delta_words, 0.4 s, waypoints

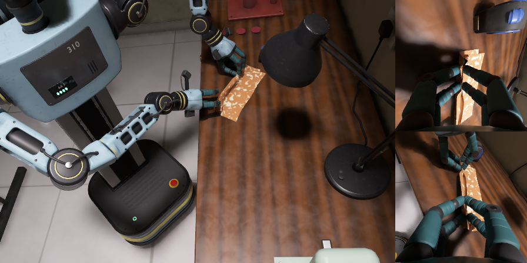R -63 815 707, 68 55 49, 74 -46 -50, 0, tips 19 1 130, 19 10 132, -19 18 129, -19 3 128. L 31 829 837, 51 83 -24, 75 -56 -35, 0, tips 18 9 129, 19 -7 128, -19 -7 128, -19 7 128. Camera 854, -12 81 57, 99 14 0

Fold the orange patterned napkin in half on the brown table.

R left 1 down 5 away 3 ccw 1 tipright 1t500529477i500456461m500460473r500533467 L left 3 down 4 away 4 ccw 2t501474483i500536471m500536470r500464470
